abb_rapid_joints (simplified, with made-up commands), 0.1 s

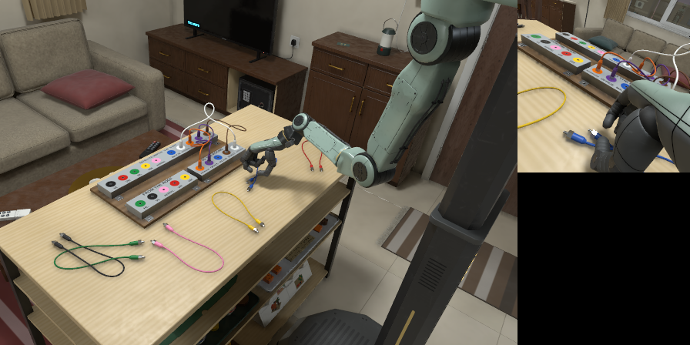R joints 21 5 85 39 -69 -39, 571 -24 39, -5 31 -95, 96 28 5, 7, tips 22 38 128, 24 75 131, 8 53 89, -13 48 79. Torso joints 772. Base. Camera -179 964 931, 49 -65 -58, -76 -64 9
MoveAbsJ [20.8,5.2,84.5,38.6,-68.8,-38.8], v10, fine, tool0;
g_MoveTo 7.1;
Set_thumb [22.2,37.6,128.4];
Set_index [23.9,75.1,130.6];
Set_middle [8.2,52.5,89.3];
Set_ring [-13.3,48.4,79.4];
Set_torso [771.8];
Set_base [0.0,0.0,0.0];

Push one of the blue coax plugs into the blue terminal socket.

MoveAbsJ [20.7,5.5,84.6,38.2,-69.4,-39.2], v20, fine, tool0;
g_MoveTo 7.3;
Set_thumb [22.2,37.4,128.4];
Set_index [23.5,74.7,130.6];
Set_middle [8.2,52.7,89.4];
Set_ring [-13.3,48.8,79.0];
